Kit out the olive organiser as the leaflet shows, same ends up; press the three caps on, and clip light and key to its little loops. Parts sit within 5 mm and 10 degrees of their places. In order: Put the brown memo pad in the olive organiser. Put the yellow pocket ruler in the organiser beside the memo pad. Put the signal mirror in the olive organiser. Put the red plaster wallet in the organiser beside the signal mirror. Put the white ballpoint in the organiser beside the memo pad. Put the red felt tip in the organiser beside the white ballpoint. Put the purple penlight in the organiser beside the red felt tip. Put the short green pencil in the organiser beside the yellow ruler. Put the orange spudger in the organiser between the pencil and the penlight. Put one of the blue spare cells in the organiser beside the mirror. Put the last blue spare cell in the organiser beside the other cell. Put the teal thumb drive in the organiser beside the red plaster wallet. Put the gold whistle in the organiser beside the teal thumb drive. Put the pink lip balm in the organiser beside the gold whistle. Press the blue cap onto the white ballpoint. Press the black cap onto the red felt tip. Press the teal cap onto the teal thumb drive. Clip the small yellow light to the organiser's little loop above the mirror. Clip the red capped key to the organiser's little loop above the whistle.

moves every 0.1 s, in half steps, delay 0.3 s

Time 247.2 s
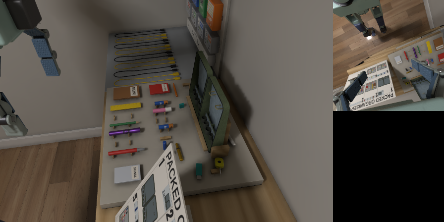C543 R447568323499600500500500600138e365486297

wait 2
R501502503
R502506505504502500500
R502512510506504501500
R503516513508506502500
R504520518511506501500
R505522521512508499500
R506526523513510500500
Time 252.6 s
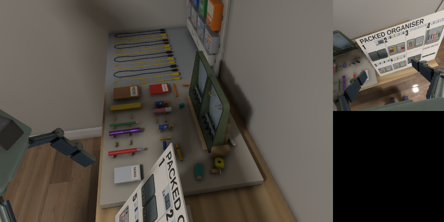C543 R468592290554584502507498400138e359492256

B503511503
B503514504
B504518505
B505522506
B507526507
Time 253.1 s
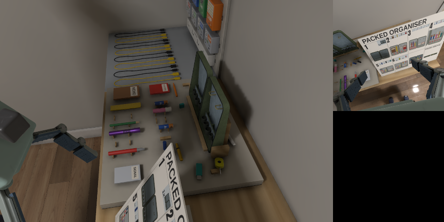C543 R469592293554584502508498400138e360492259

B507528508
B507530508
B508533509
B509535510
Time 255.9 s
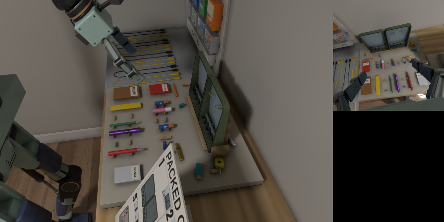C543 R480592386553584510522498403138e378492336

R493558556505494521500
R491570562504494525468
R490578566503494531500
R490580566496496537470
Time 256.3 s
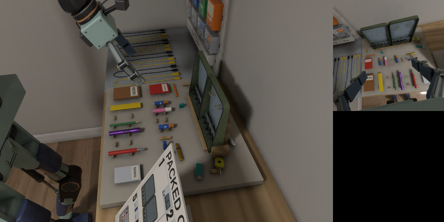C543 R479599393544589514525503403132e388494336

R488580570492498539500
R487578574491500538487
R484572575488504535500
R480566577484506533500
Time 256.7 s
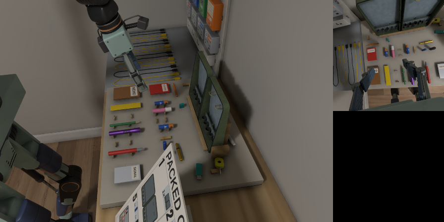C543 R477617408519597514526508404090e415506339

R479556576485510529500
R479548568486510524500
R483536552490508518500
R490524532494506513500
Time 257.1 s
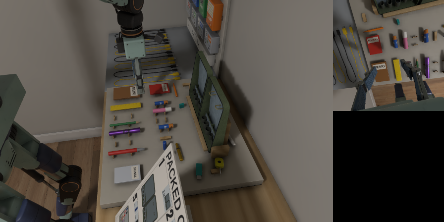C543 R473631424494600503520504402082e437521356

R495512514
R499506504
hold
hold
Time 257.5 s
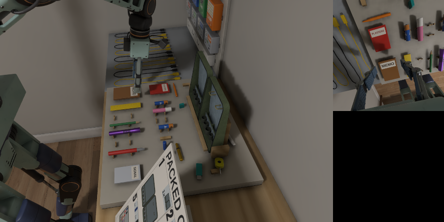C543 R471637432483598497515500401082e444530366

R500500500500502500500
hold
R500500500500500500500
R500502500
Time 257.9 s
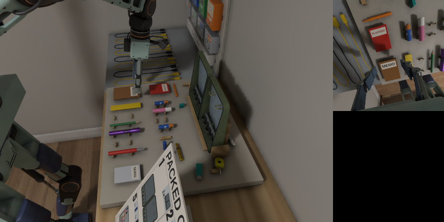C543 R471638432483599498514500401082e444530366

R499514502
R499528504
R500532503
R502528501
R500518500
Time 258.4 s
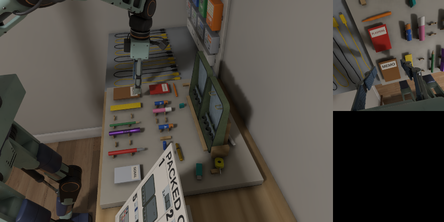C543 R471639432483599498514500401082e444530366

R500506500
hold
R500500500500500500484
R500500500
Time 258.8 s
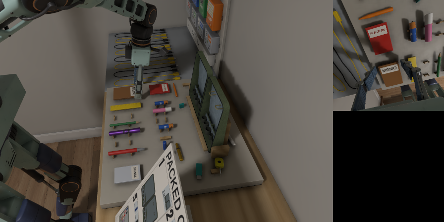C543 R471645433483598497514500401082e446534367

hold
hold
hold
hold
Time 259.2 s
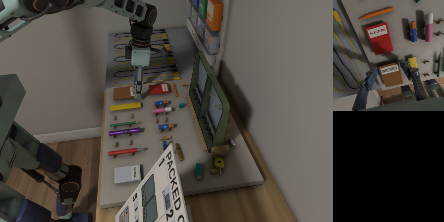C543 R471645433483598497514500401070e446534367

R503480500501500496500e493488493
R509460494501500488500e482468487
R527448482501500471500
R551444472501498457500
R566444465502498448500
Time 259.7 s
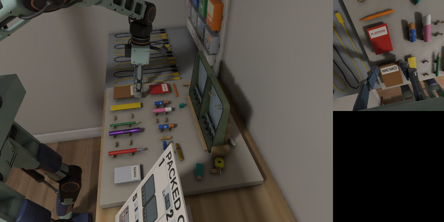C543 R471642432486599498514500401069e445533366

R574448464503498443500
R573452466506498443500
R569456471507498444500e435440513
R559462475508498450500
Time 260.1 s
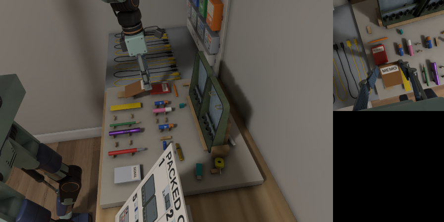C543 R483630426519598499515496401069e434516363

R549470483510498458500
R542476485509498462500
R541478487508500464500
R545478485509500460500
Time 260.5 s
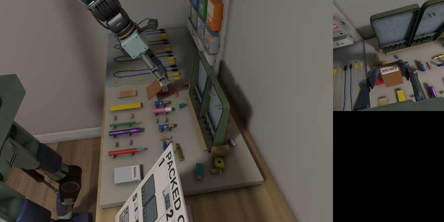C543 R498621419558581506515497401069e419502366

R548478487512500455500
R552476488516500450500e564562447
R554478489518500447500e575580452
R549482490517500448500
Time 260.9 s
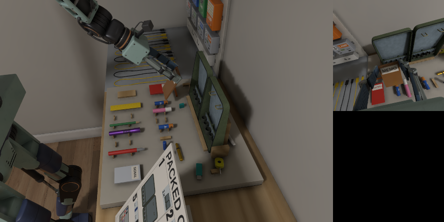C543 R507616416579560511514499401069e423506362

R539490493513500453500
R528494495511502464500
R519498497508502479500
R511500498502502490500
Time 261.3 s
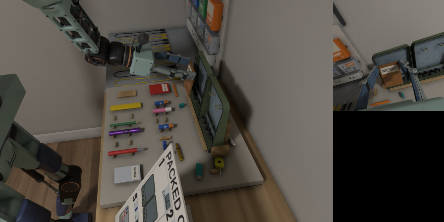C543 R516613414594530516515505401069e434518355

R507502497
hold
R503500500500500500500
hold
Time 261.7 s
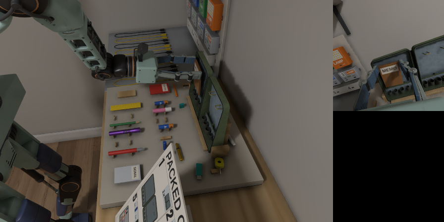C543 R520613414598515516515507401069e442530354

R500500500
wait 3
R505502503
R510504507
R513506509
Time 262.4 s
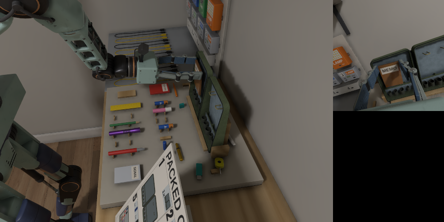C543 R520613413598515516515507401069e442530354

R511506508
R507508505
R500512503
R499512502
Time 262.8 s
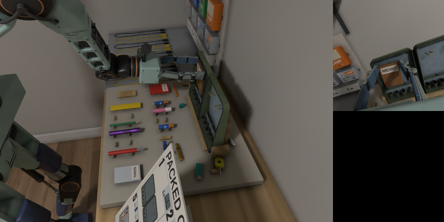C543 R523613415598515516515507401069e443531354

R501508498
R502504494
R501502488
R501504491
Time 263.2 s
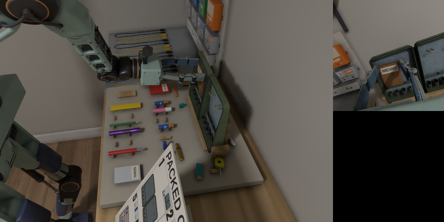C543 R523616415598515516515507401069e444533355

R501506498
R499510502
R498512503498500499500
hold
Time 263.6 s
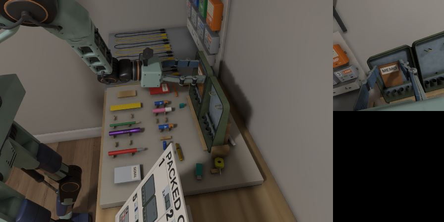C543 R523617414597515516515507401069e445534354

hold
R500500500
hold
R500502500
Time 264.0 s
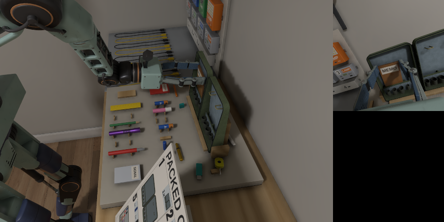C543 R523618414598515516515506401069e446536355

R500512500
R499524502
R500532503
R500528503
R499516502
R499506502500500500510
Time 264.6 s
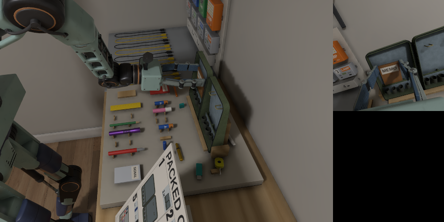C543 R523621414598515516515506401069e447538355

R500502500499500502505
R500500497
hold
R501500498
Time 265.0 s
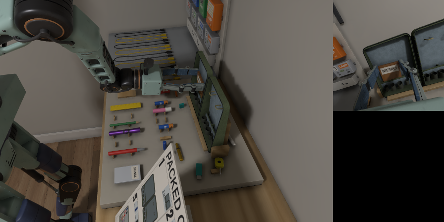C543 R523625415598515516515506401070e449542356

hold
hold
hold
hold
hold
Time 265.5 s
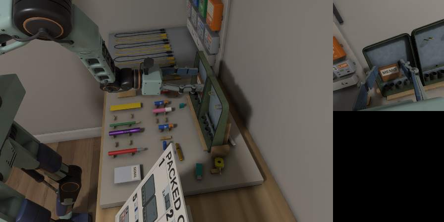C543 R523625415598516516515506401074e448541355

hold
R500502497
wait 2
R501500498
hold
R497500498
R481498496
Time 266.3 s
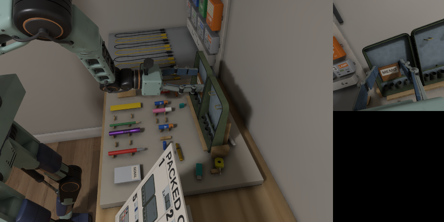C543 R523625414598516516515506401074e448541355

R463494494500500503500
R458496497498502510500e487468505
R462502502494506523495
R459512510488510538500
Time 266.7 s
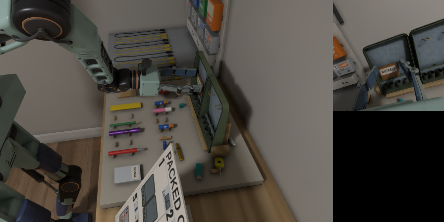C543 R520625414597516516515506401074e448541355

R451522510486514551485
R445526508487514557500
R441528505489512558487
R436528501492510560500
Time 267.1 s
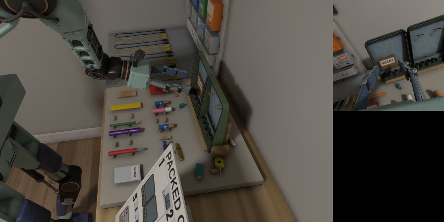C543 R511626414592537508508502400067e443531357

R432528499494508561487
R432524496496504561500e472472495
R430522495499502560493e488492472
R431518491501498562500e505514455
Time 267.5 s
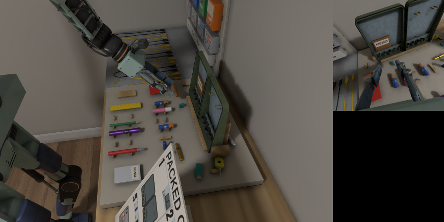C543 R497632415568573497500496400049e434516361

R432516489501492562500e521536442
R439512489501488557500
R448508490502486553500
R464504492501490540500
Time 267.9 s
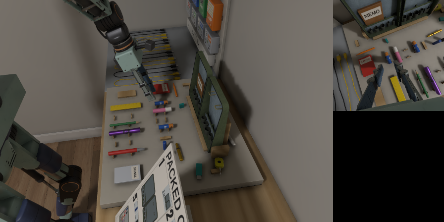C543 R482636414530595497502496400038e430514357

R477504494499494526500
R488504496498496513500
R497506498
R500504497
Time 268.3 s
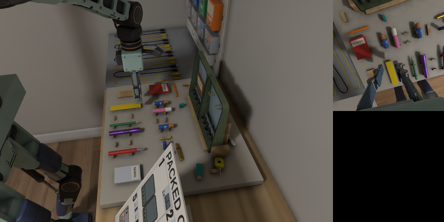C543 R472637413495600499512500401038e437525347

hold
hold
hold
R501514498500498500500
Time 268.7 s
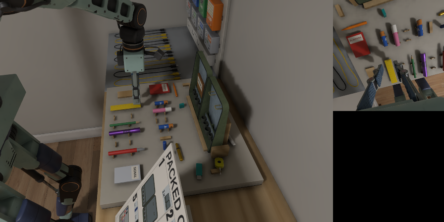C543 R472638413493600499513500401038e438526347

R504528498500496500500
R503532500
R502528501
R500518500
hold
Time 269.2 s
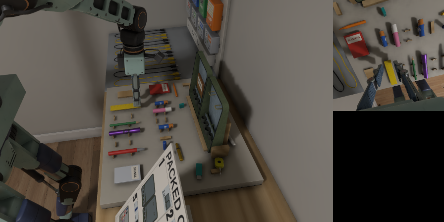C543 R472641412493600498515499401038e439528347

hold
R500498500500500500482
hold
R500500500
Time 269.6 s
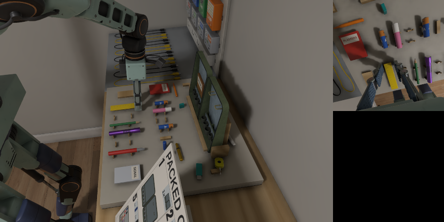C543 R472645412493600499515500401038e441530348

hold
hold
hold
hold
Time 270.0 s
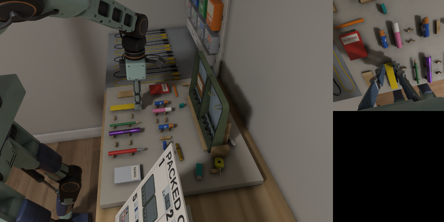C543 R472645412493600499515500401025e441530348

hold
R503482500501500496500
R511462498500500486500
R531444497499500467500
R552436495496500453500e443422519
R563436493495500445500e439422528
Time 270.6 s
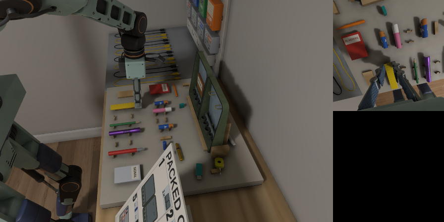C543 R473642412496600499515499401025e440528348

R572440492495498441500e441430539
R573444493496496439500e449442542
R568452494497494442500e468464536
R565462492499494443500e490488522
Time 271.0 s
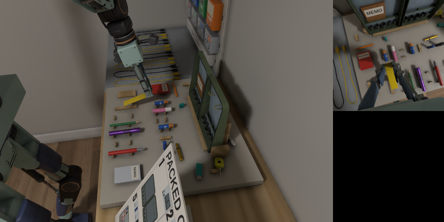C543 R485629411532595496513491401025e429513351

R562468492500492444500e514512505
R562472492500490444500e538534488
R562476492501490442500
R557480491505488440500
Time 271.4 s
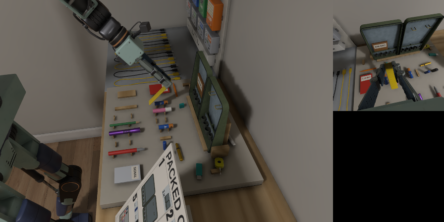C543 R501619409572569498513483402025e422506358

R553482491508486440500
R544486489509486442500
R535490488507488449500
R523494492506492460500
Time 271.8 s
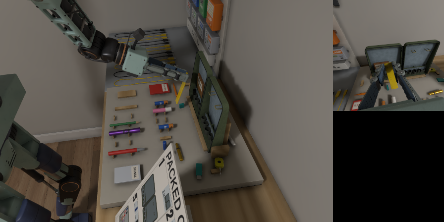C543 R513614407594533507514481403025e435519353

R513498495506496475500
R508500499502498487500
R506502499
hold
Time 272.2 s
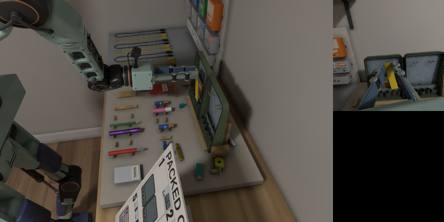C543 R518612406599503515515482403025e444535350

hold
hold
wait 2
R508500499
R517502497501502498500
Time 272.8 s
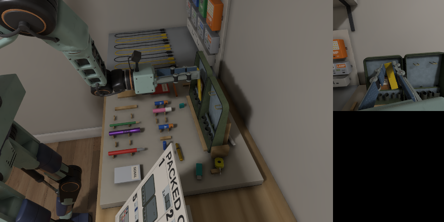C543 R519612406599501515515481403025e445536350

R519504497
R518504498
R511508498
R505512496
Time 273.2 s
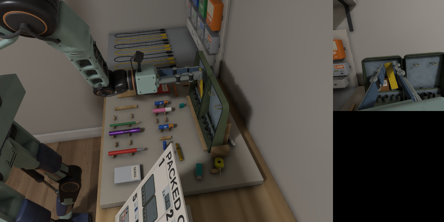C543 R522613405599501514514482403025e445537350

R502512497
R501508498
R501504506
R499502512
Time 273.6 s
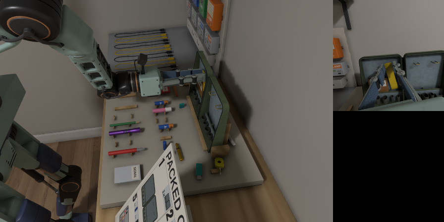C543 R524615405599501514514482403025e446539350

R499504509
R499506502
R500508493509500501500
R501510484516500501500
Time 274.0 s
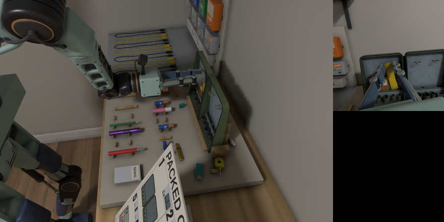C543 R523615406599501514513481403025e447541351

R499508487512498501500
R499502494504498501500
hold
hold
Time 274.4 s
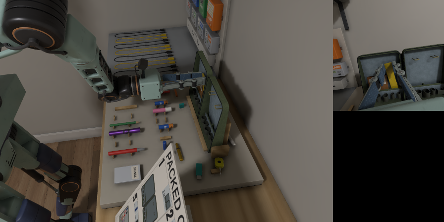C543 R524617404599500514514488402025e447542349

R501512498502500501500
R501522496504500501500
R500526493507500500500
R500526493507500500500
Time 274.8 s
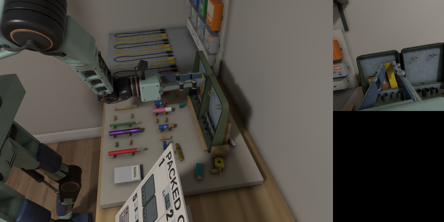C543 R523617404599501515515489402025e447543347

R500526493506500502500
R502524494506500502500
R501514496
R501504498500500500510
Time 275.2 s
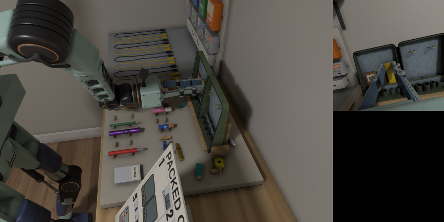C543 R524624402599501515515495401025e449549346

R500500500500500500505
hold
hold
hold
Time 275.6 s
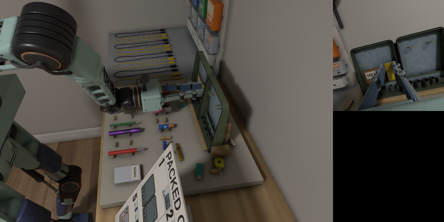C543 R524626402599500515515497401027e449551345

hold
R481500499
R460500494e499494502
R449502489497504500500
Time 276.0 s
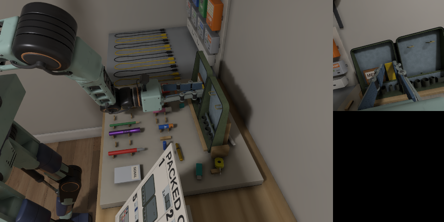C543 R524626402599500515515497401030e449551345

R449504486493510503500
R457508477492518519500
R465512466489524536508
R469512457488526548500
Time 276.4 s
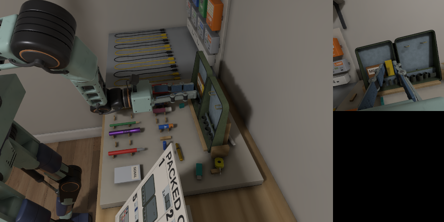C543 R515626400599501513513495401030e449550345

R470514452490526552512
R470514449497522554500
R467512445501520554506
R464510440503518556500
